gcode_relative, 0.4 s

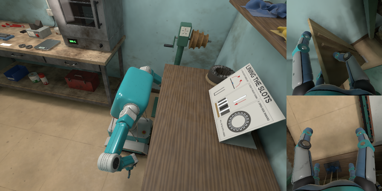R 103 -470 358, -25 1 -97, 86 45 -22, 126, tips 0 -73 123, 72 0 123, 0 72 123, -72 0 123. L 734 456 507, 76 16 -63, 12 -99 -10, 3, tips 0 5 122, 75 0 122, 0 -12 123, -88 0 115. Base. Camera 271 -837 1605, -11 70 -71, 98 19 3

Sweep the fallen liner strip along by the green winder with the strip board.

T2 G91 G1 X-3.7 Y-8.8 Z0.6 A-0.1 B-0.1 C0.9 S0.0
